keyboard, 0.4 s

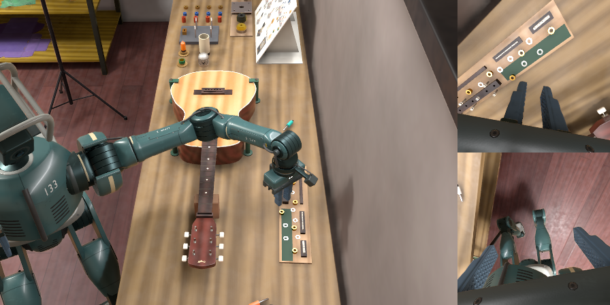R -567 1000 709, 0 100 0, -88 0 -48, 110. L 127 1180 1039, 0 100 1, -80 1 -61, 22. Base. Camera 2132, -1 69 72, 100 2 0

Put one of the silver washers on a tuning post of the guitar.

L> d11 f11 w4 q6
